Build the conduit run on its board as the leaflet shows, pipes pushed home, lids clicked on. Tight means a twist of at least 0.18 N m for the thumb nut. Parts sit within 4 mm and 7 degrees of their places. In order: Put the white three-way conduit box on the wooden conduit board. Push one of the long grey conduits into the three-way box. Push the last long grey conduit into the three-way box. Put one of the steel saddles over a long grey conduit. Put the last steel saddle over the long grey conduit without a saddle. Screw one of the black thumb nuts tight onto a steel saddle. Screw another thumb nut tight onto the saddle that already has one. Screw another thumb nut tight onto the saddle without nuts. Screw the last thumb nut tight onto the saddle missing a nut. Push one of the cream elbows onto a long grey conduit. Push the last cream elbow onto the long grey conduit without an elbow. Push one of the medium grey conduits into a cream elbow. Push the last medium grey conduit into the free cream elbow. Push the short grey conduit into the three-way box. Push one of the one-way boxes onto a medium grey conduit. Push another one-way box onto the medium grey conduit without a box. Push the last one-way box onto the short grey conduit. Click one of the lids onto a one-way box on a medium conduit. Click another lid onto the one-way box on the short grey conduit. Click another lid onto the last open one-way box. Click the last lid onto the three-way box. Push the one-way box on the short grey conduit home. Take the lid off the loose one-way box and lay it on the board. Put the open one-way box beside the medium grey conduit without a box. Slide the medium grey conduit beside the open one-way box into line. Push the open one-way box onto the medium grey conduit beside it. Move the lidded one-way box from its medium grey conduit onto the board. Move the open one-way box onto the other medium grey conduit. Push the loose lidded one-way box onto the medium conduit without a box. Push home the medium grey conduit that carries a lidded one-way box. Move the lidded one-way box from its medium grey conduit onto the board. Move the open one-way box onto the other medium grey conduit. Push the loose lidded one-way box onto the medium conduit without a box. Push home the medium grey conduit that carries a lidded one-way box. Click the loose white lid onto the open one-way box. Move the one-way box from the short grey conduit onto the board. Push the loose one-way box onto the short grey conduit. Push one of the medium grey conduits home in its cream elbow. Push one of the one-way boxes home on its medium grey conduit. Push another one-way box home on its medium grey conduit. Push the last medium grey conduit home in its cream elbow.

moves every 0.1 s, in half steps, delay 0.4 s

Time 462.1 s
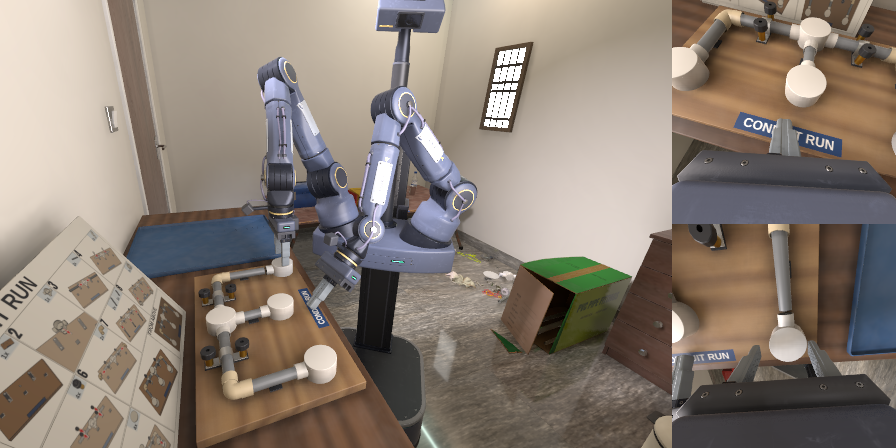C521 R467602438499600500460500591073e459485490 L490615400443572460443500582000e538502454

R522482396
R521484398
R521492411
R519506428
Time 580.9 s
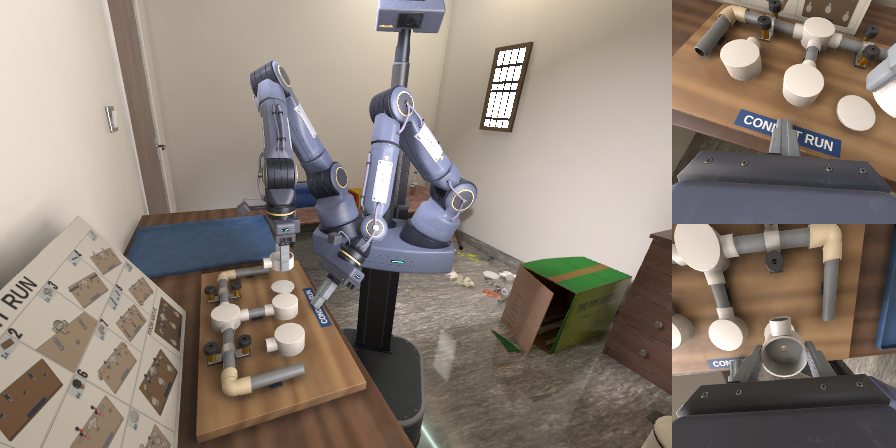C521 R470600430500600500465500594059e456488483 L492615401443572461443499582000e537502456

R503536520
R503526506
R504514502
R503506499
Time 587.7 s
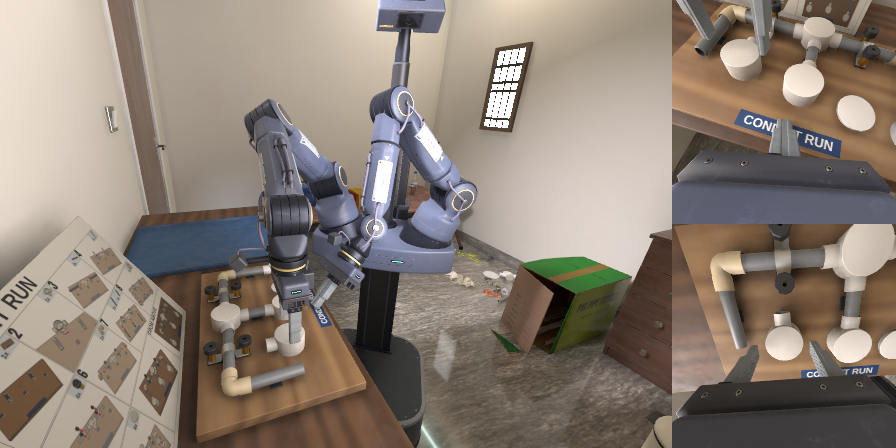C521 R482606370500600500463500593073e461515438 L492615401443572461443499582000e537502456

R502514501
R502506501
R502502501
hold
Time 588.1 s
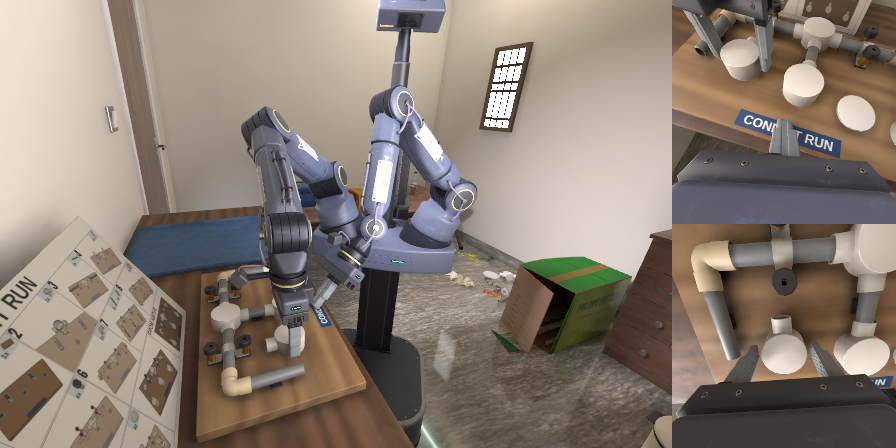C521 R482614370500600500463500593073e461519435 L492615401443572461443499582000e537502456

R503500499500500500460
R503500499500500500460
R503500499500500500460
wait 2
R502498501500500500460
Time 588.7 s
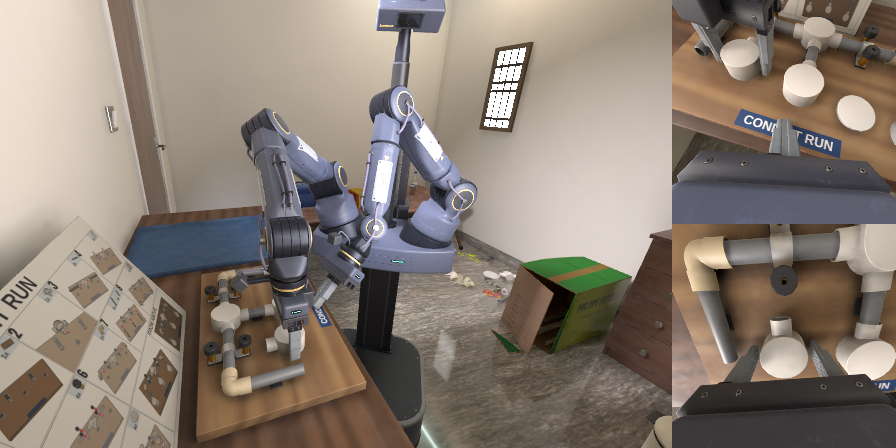C521 R482615370500600500463500593073e461519435 L492615401443572461443499582000e537502456

R502498501500500500490
R500498500500500500490
R500500500500500500490
hold
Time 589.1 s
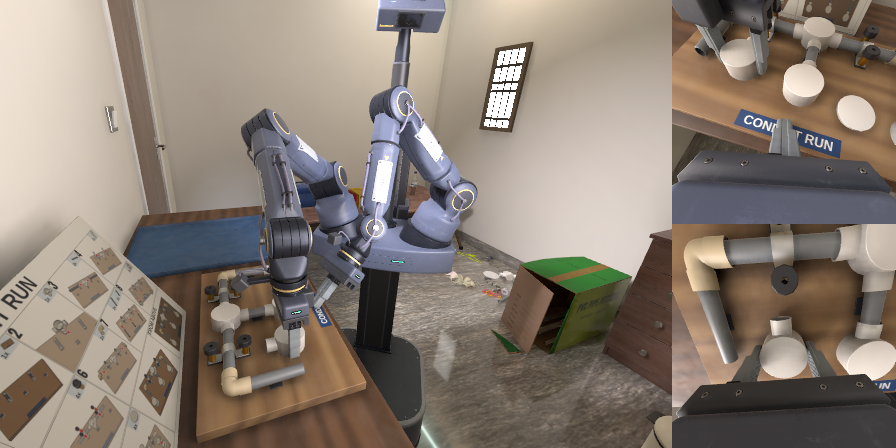C521 R482615370500600500463500593059e461519435 L492615401443572461443499582000e537502456

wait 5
R502498501
hold
hold
hold
R504478502
R506458501
R522460501
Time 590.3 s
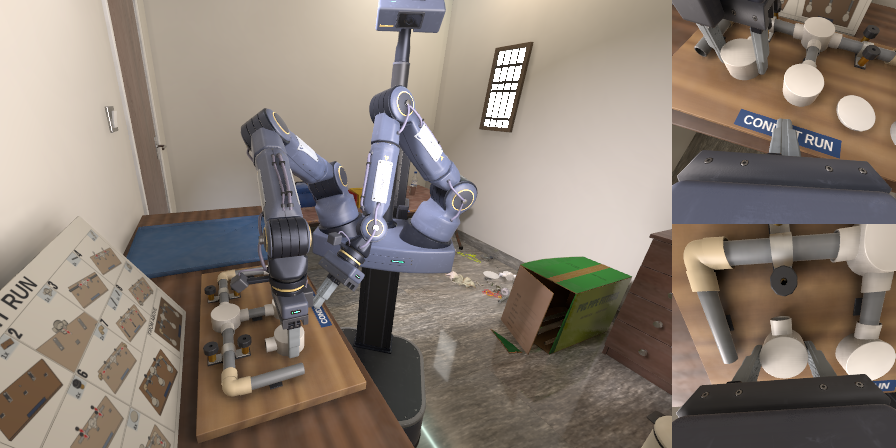C521 R482615370500600500463500593059e461519435 L492615401443572461443499582000e537502456

R541474500
R563488498
R574496494
R565502481
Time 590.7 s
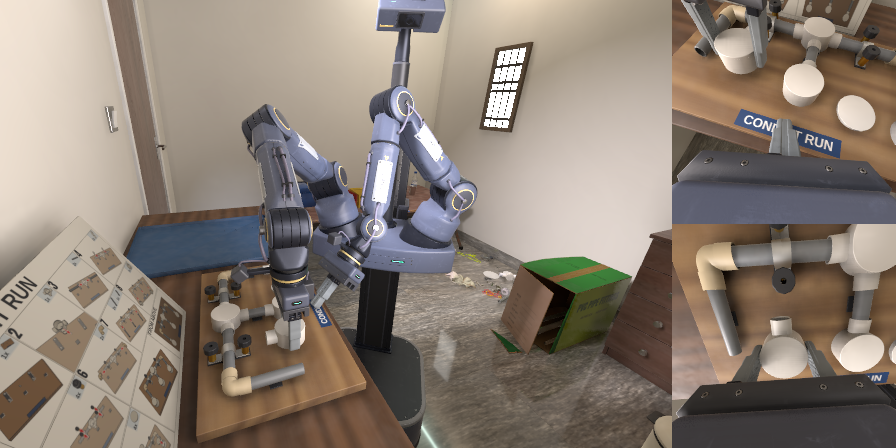C521 R484609370500600500463500593059e461516437 L492615401443572461443499582000e537502456

R553504465
R538506459
R526506460
R517506468
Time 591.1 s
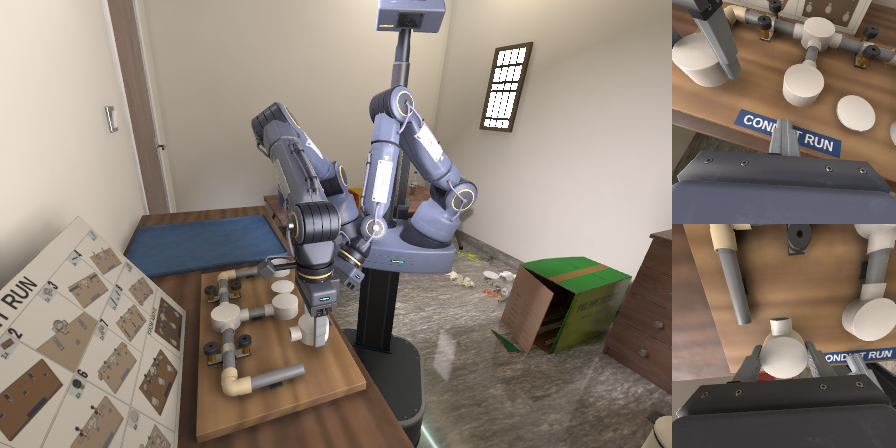C521 R497607368500600500463500593059e469516433 L492615401443572461443499582000e537502456

R510504482
R505500491
hold
hold
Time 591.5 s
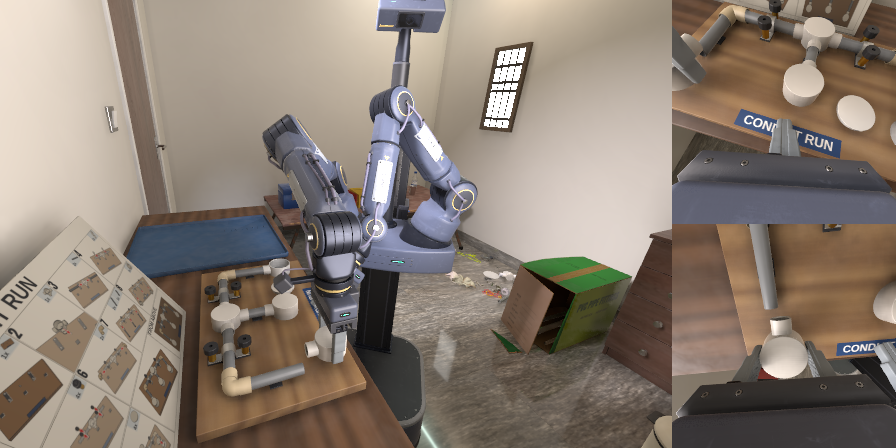C521 R503609360500600501463499593059e475523427 L492615401443572461443499582000e537502456

R502500501
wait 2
R498518499
R496534498
R491530495
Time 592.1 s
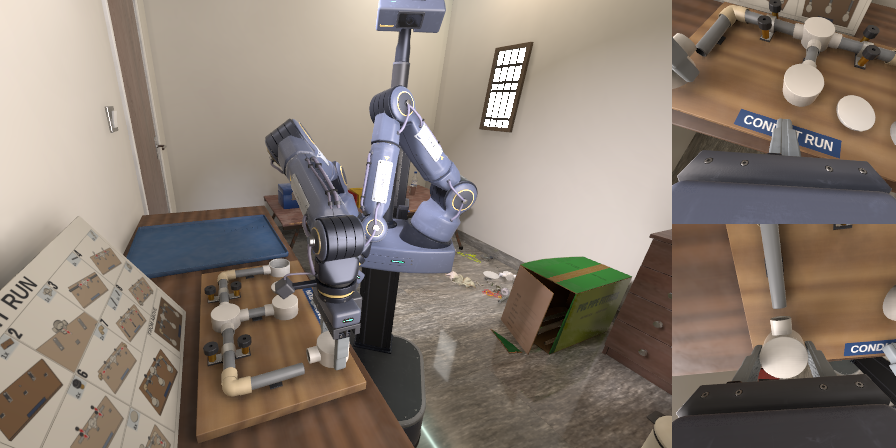C521 R504609358500600500463500593059e476524426 L492615401443572461443499582000e537502456

R488514493
R485504494
R485502494
R487500495
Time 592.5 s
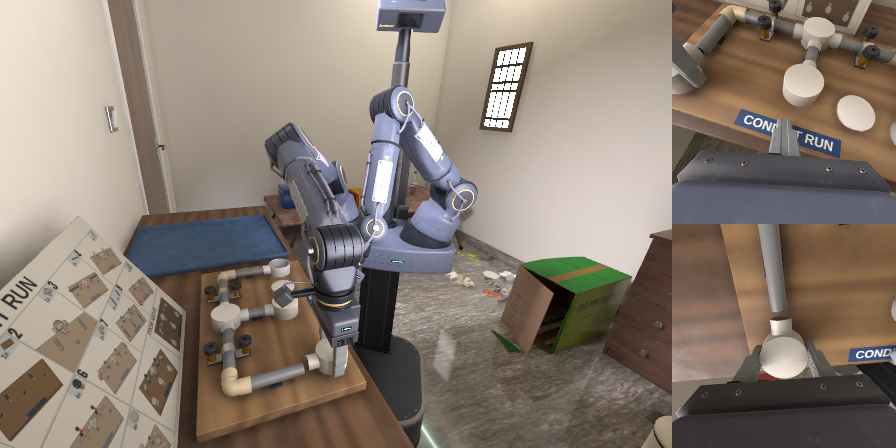C521 R503614358500600500463500593059e476527425 L492615401443572461443499582000e537502456

R493498496
R496498498
hold
hold
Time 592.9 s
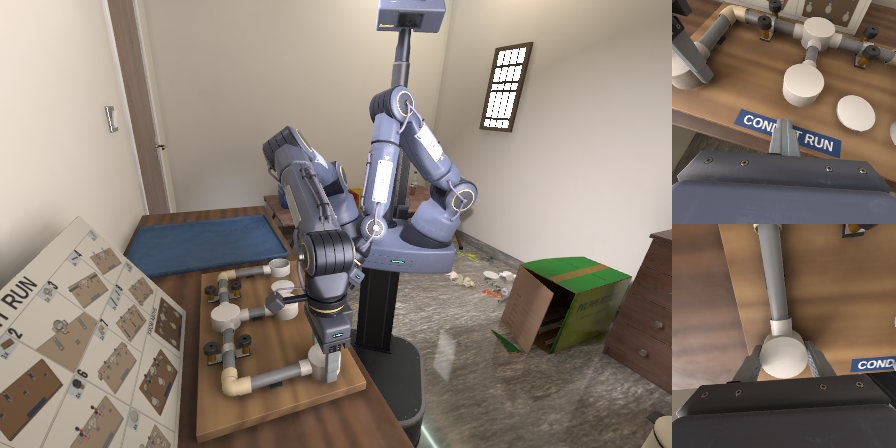C521 R499615356500600500463500593059e475528425 L492615401443572461443499582000e537502456

hold
R501500498
R502500496
hold
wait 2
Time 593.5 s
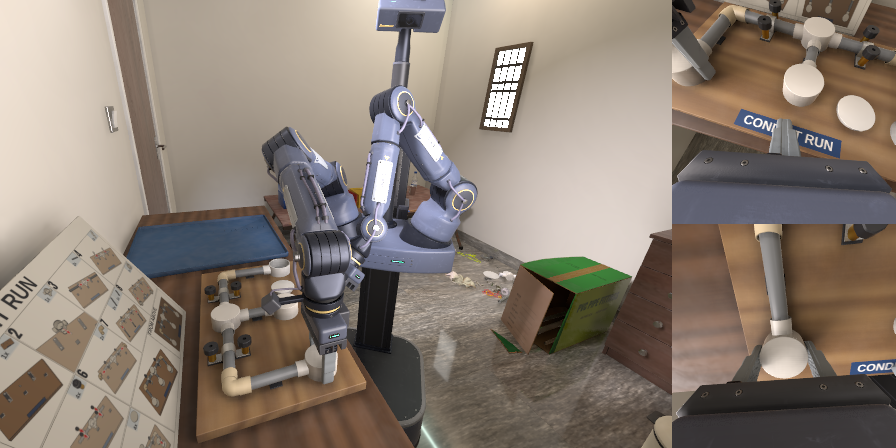C521 R499615356500600500463500593059e475528424 L492615401443572461443499582000e537502456

R503498499500500500510
R503498499500500500508
hold
hold
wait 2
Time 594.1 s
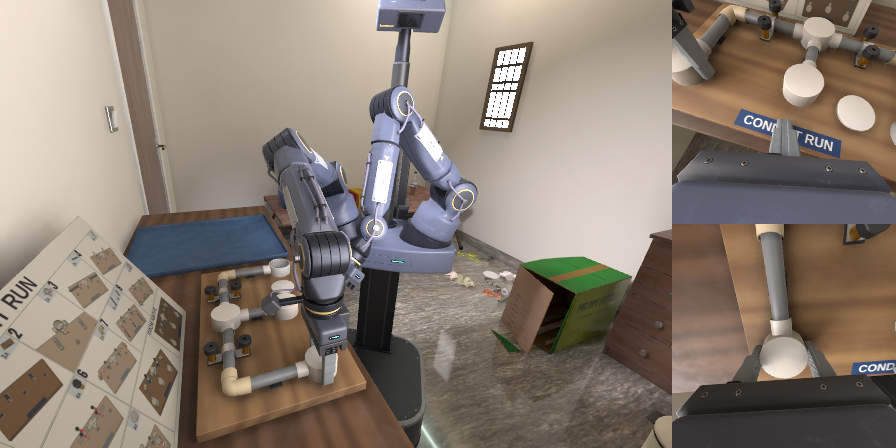C521 R499615356500600500463500593059e475529424 L492615401443572461443499582000e537502456

R500486500
R500460500
R492434498
R475424491
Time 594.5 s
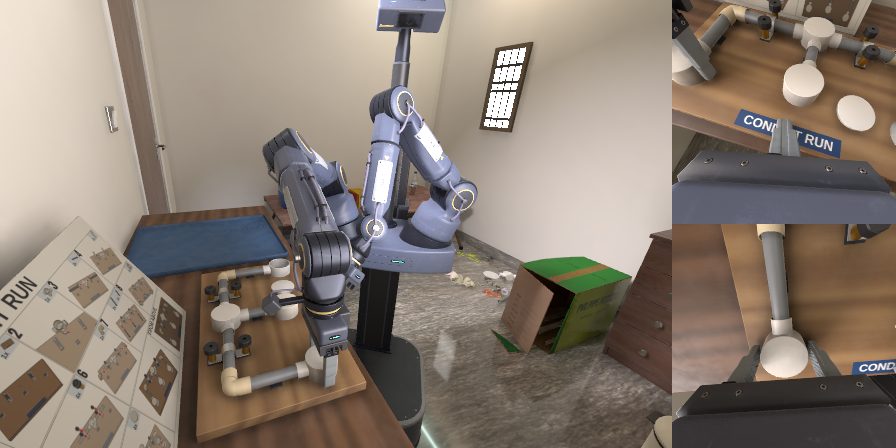C521 R499615355500600500463500593067e475529424 L492615401443572461443499582000e537502456

R454430480
R432444470
R429468471500500500466
R443490476
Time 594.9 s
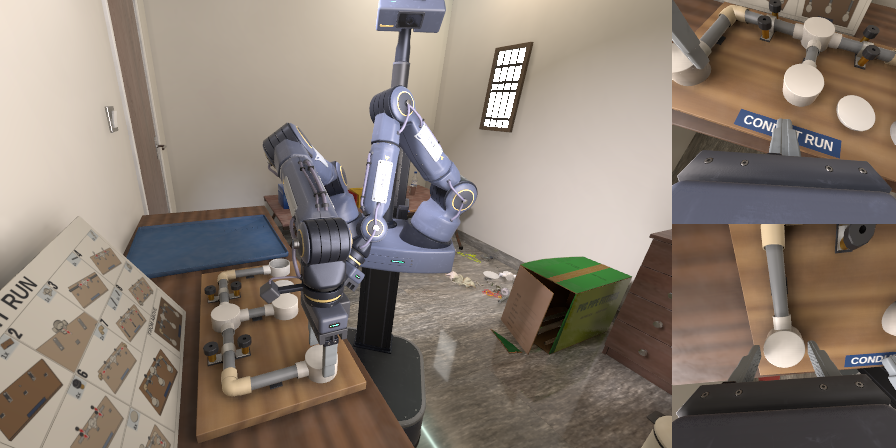C521 R496603355500600500463500593067e474524427 L492615401443572461443499582000e537502456

R463514484
R483540493
R495544497
R500532500
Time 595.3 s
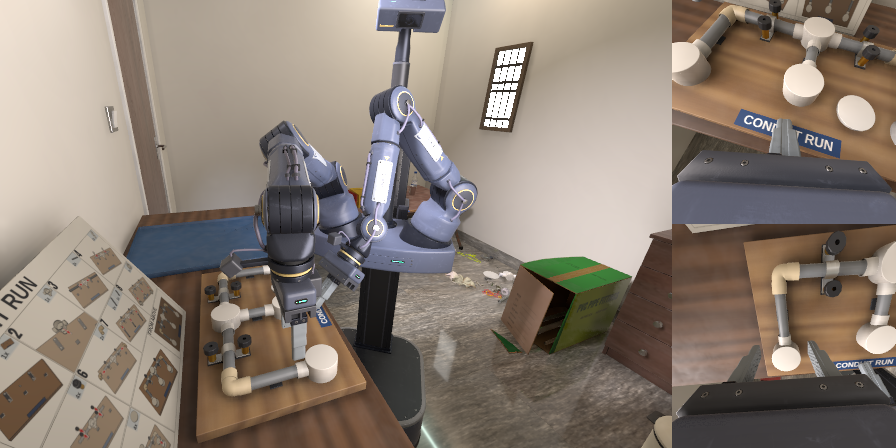C521 R483595349500600500463500593067e472527426 L492615401443572461443499582000e537502456

R502518501
R502508501
R502504501
hold
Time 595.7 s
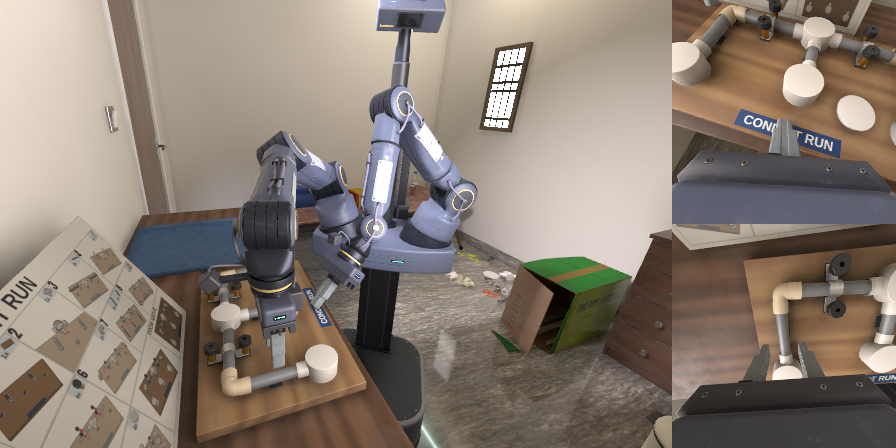C521 R479603348500600500463500593033e471531424 L492615401443572461443499582000e537502456

hold
hold
R503518499500498500500
R503538499500496500500
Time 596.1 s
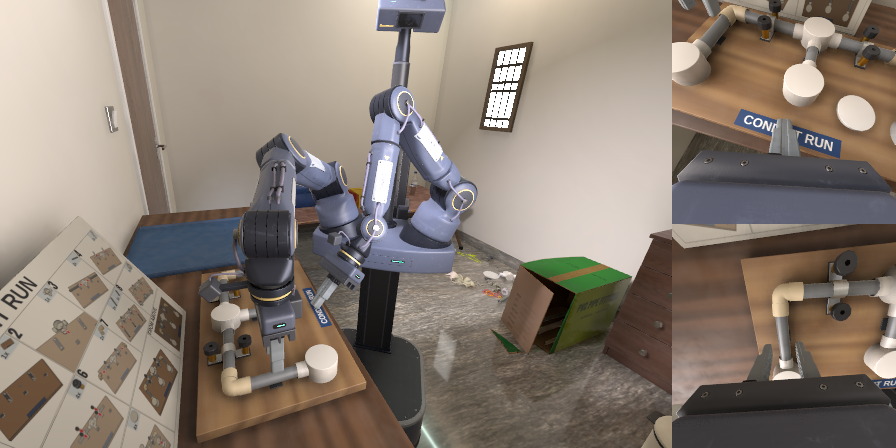C521 R479604348500600500463500593033e471532424 L492615401443572461443499582000e537502456

R500542500
R500534500
R502524501
R502514501
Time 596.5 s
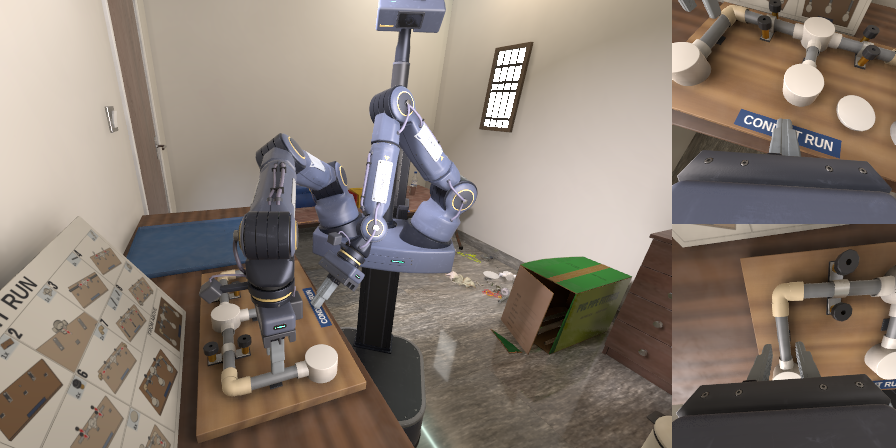C521 R479607348500600500462500593033e471534423 L492615401443572461443499582000e537502456

R502506501
R502504501
hold
R502500501500500500467
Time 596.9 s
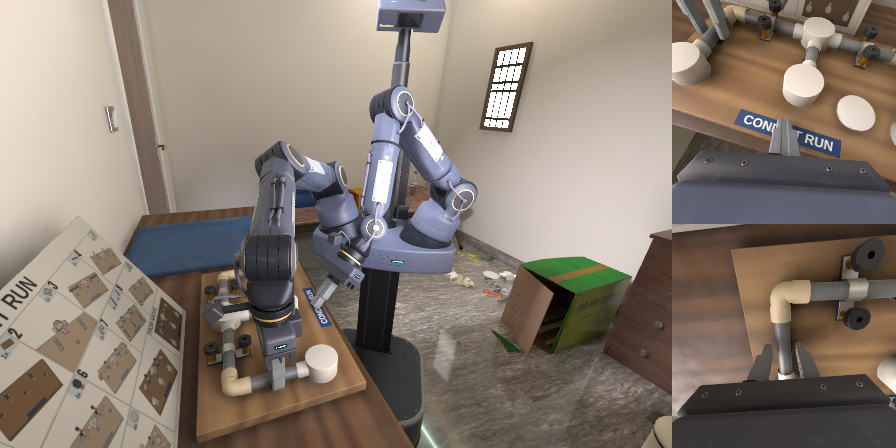C521 R479614348500600500462500592033e471536423 L492615401443572461443499582000e537502456

hold
R502498501
hold
hold
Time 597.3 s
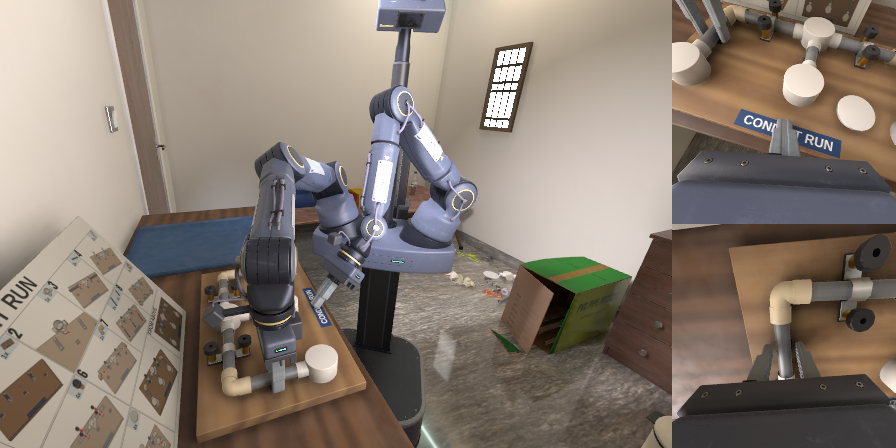C521 R479615348500600500462500592033e471536423 L492615401443572461443499582000e537502456

hold
hold
hold
R504498502
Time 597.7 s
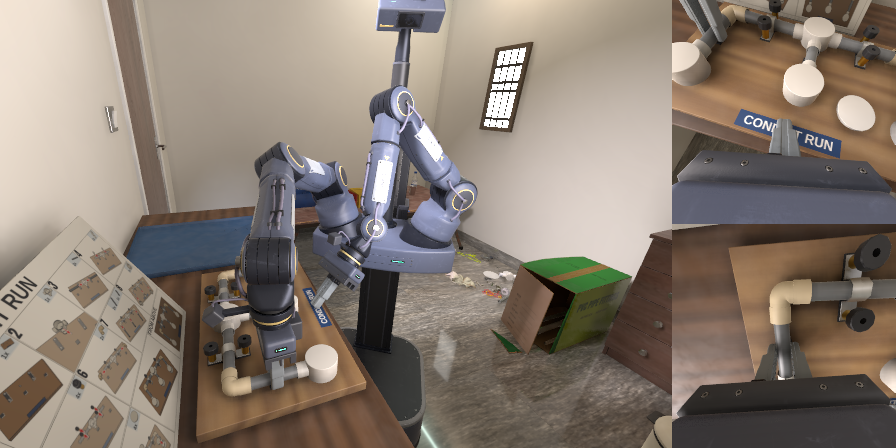C521 R479615348500600500462500592019e471536423 L492615401443572461443499582000e537502456

R505498503
R506498501
R508498502
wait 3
R503498499
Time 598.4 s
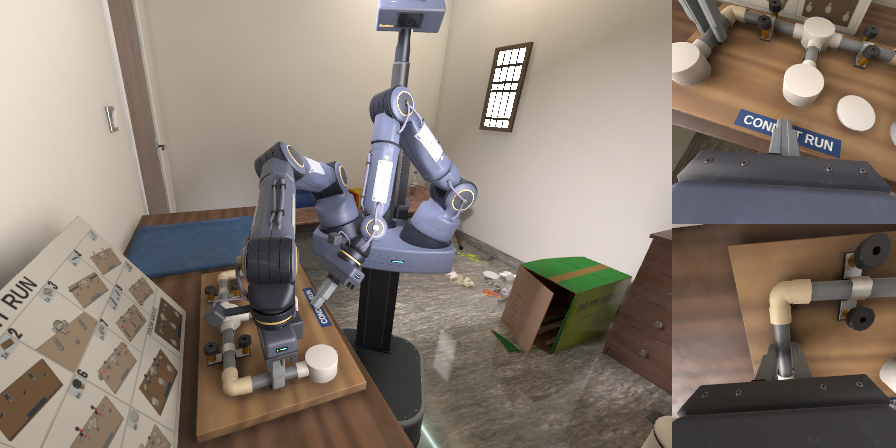C521 R480615348500600500462500592019e471536423 L492615401443572461443499582000e537502456

R502498501500500500510
R502498501500500500507
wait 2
R502494501
R502472501 L520540504
R500446504499500502540 L520538504
R497432521499500502540
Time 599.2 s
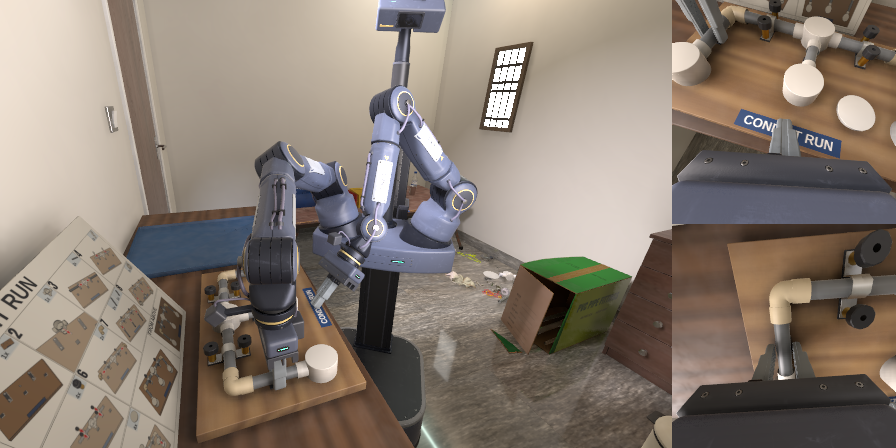C521 R480615348500600500462500592026e471536423 L492615401443572461443499582000e537502456

R495438543500500500540e466438541 L519536503
R490454572500500500540
R485474594500500500540
R487484604501500498533
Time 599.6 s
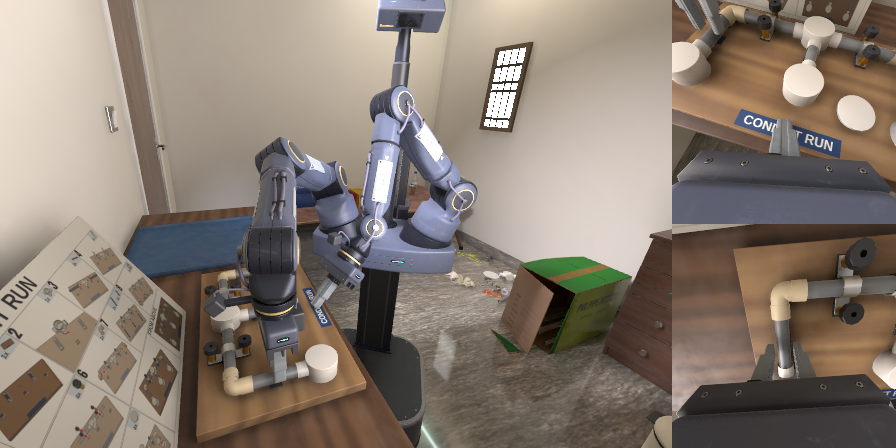C521 R480607349500600500462500592026e470529426 L492615401443573461443499582000e537502456

R487488604501502498500
R486488606
R484488605
R484488605
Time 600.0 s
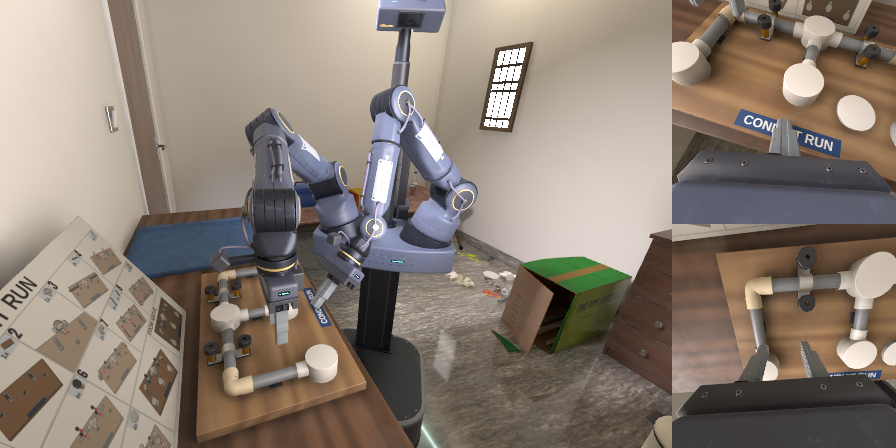C521 R477598369500600499462501592069e460513440 L492615401444573461443499582000e538502456

R486486606
R488486605
R488488603
R488496589502502501500
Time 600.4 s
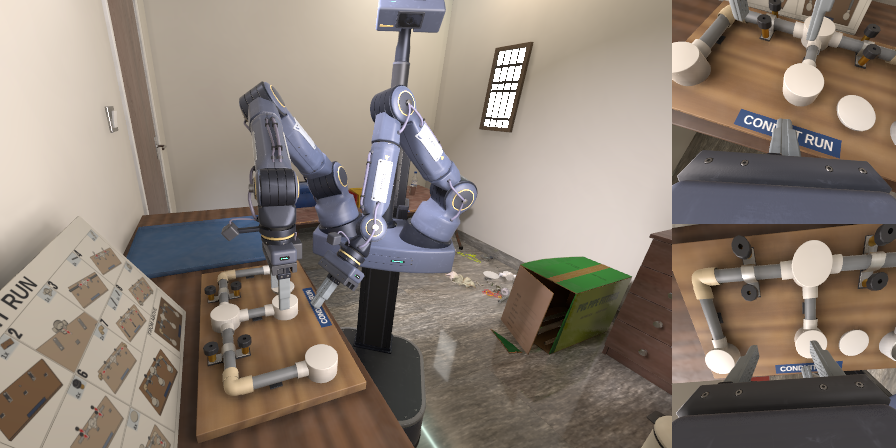C521 R474596389500600499463501593073e454500458 L492615401444573461443499582000e538502456

R490510572
R494532545
R498550520
R502546505
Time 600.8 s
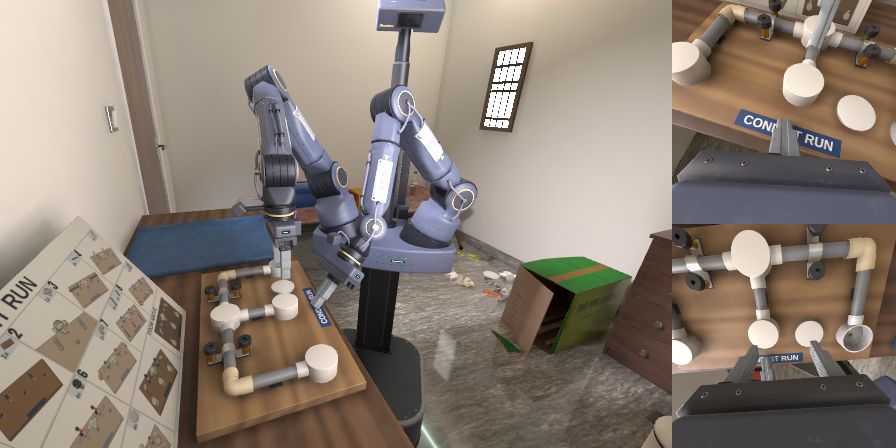C521 R472593412500600499463501593073e455490476 L492615401444573461443499582000e537502456

R503528499
R501512498
R501506498
hold
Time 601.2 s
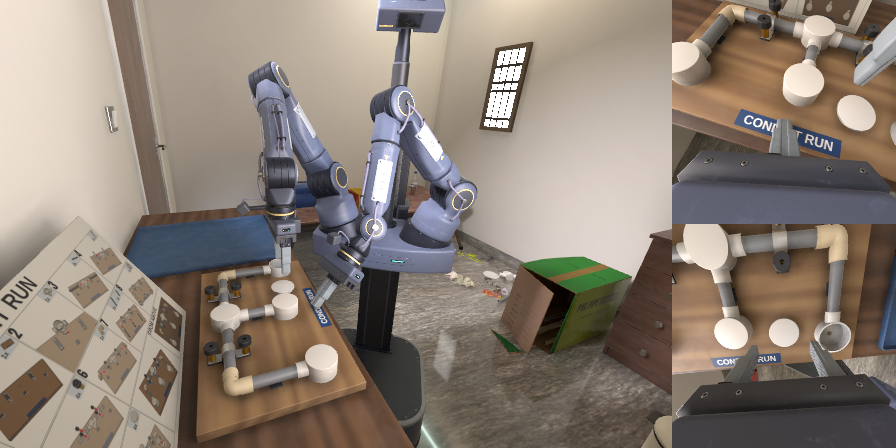C521 R470601420500600500463500593073e454491476 L492615401444573461443499582000e538502456

R503502499
hold
hold
hold
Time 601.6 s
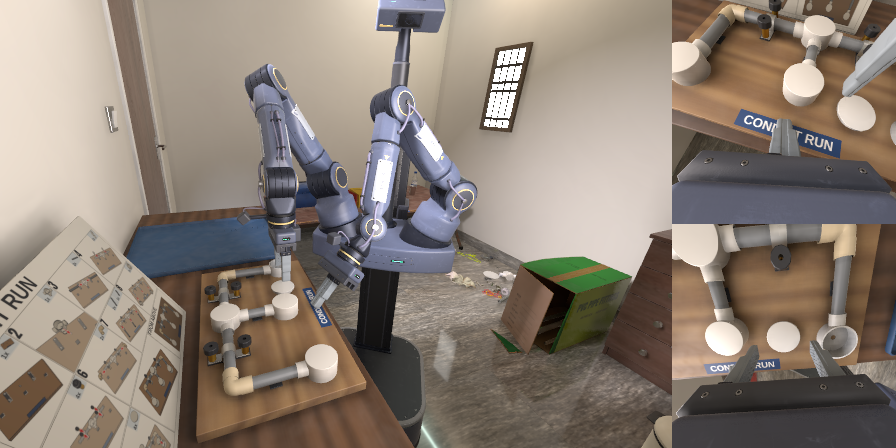C521 R470604420500600500463500593073e453492474 L492615401444573461443499582000e537502456

R501518498
R501538498
R503542499
R503534499
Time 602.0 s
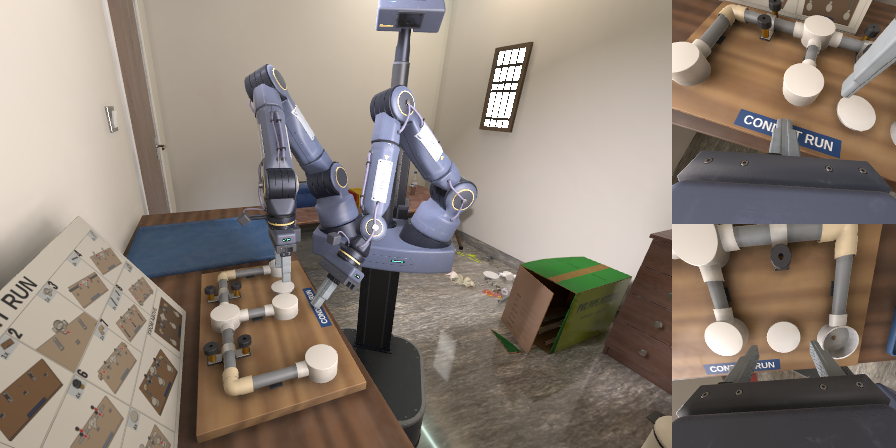C521 R470604420500600500463500593073e453492474 L492615401444573461443499582000e537502456

R502524501
R502514501
R503506499
R501504498
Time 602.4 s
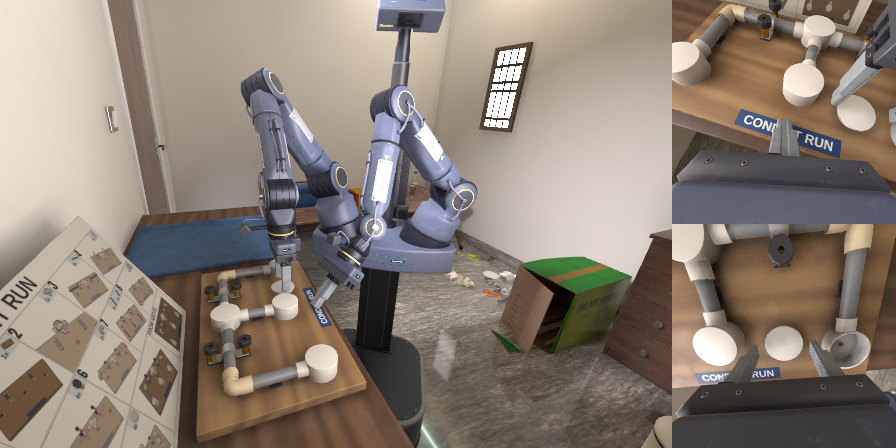C521 R470613420500600500463500593073e452496469 L492615401444573461443499582000e538502456

hold
hold
R503498499500500500460
R503498499500500500460
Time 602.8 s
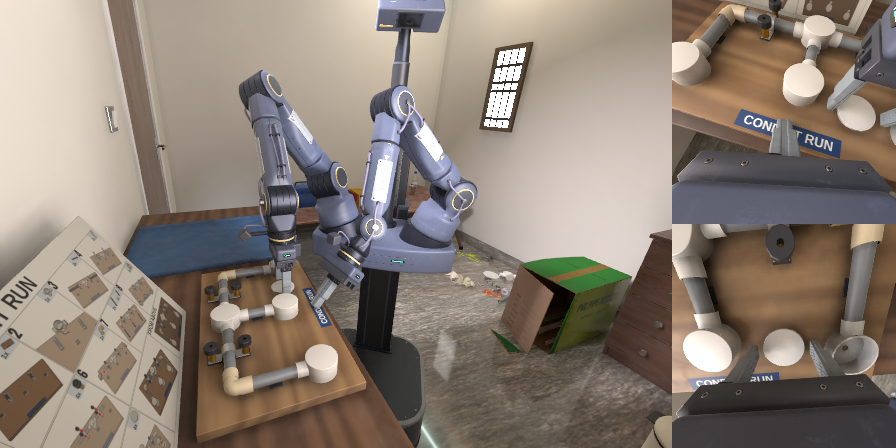C521 R470614420500600500463500593073e451497467 L492615401444573461443499582000e537502456

R502500501500500500460
R502500501
R502500501500500500460
R503498499500500500490
R503498499500500500490
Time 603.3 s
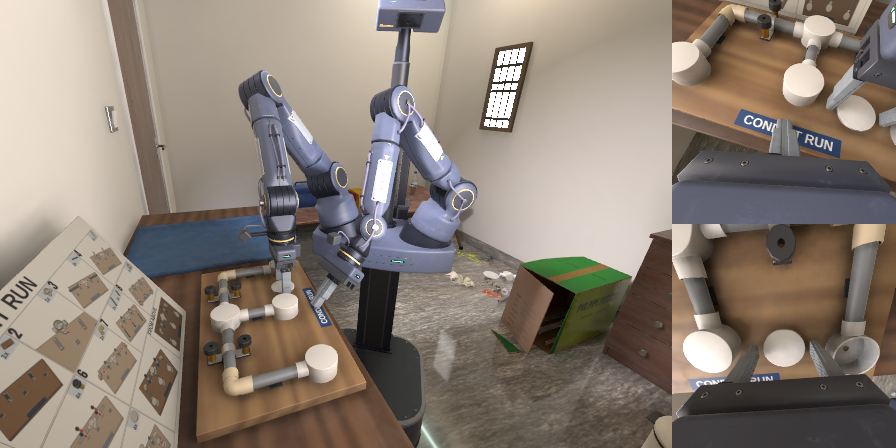C521 R470614420500600500463500593059e451497467 L492615401444573461443499582000e537502456

R501500498500500500490
hold
hold
hold
hold
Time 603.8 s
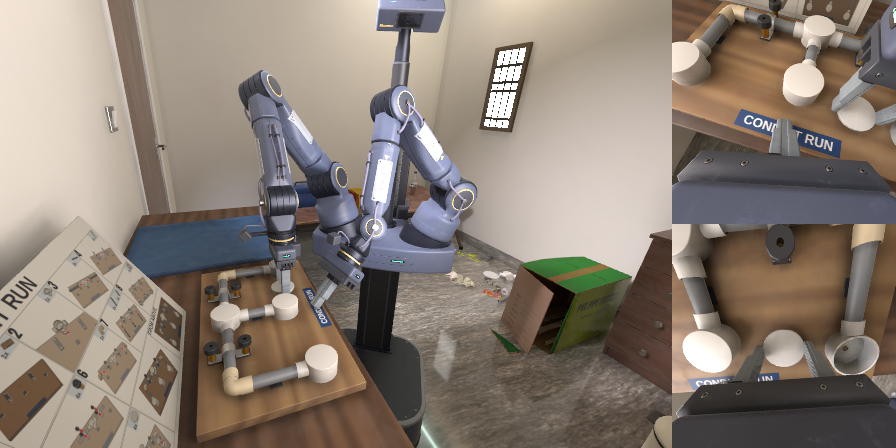C521 R470614420500600500463500593057e451497467 L492615401444573461443499582000e537502456

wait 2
R502474501
R502450505
R498446517
R494456533
R485472560
R478492582
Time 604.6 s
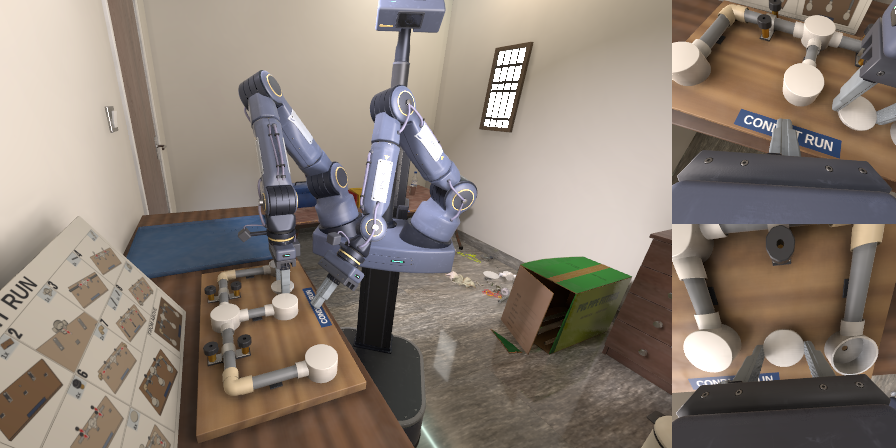C521 R470611420500600500463500593057e452494471 L492615401444573461443499582000e537502456

R480504578
R485510560
R492510536
R497508519
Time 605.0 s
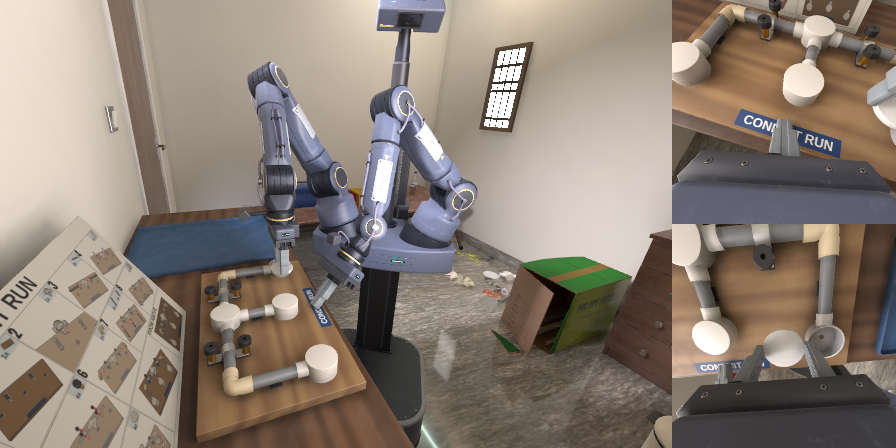C521 R468603430500600499463501593057e455488485 L492615401444573461443499582000e537502456

R499504506
R499502502
hold
R502500501
